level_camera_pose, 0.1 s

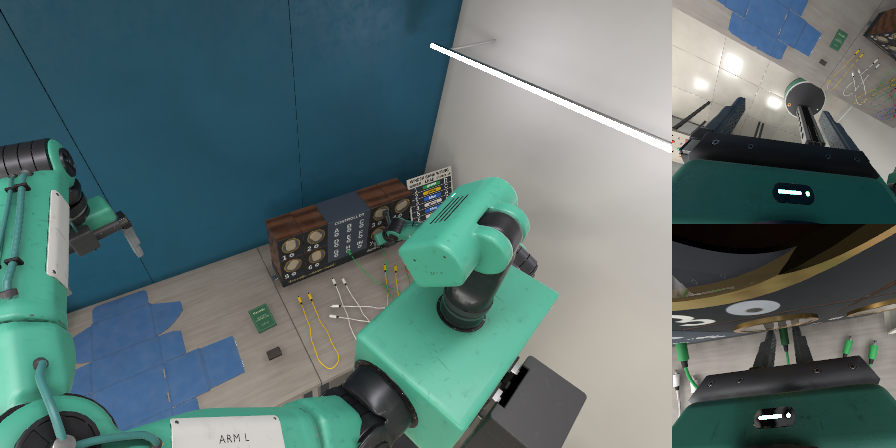R 208 1207 1108, -22 87 44, 89 0 46, 26. L -397 502 397, 0 100 0, 71 0 70, 110. Base. Camera 1283, 1 70 71, 100 -1 0
R552802527478587544589500546026 L401626349500600500571500570110 B500500500

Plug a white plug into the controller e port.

R552800526
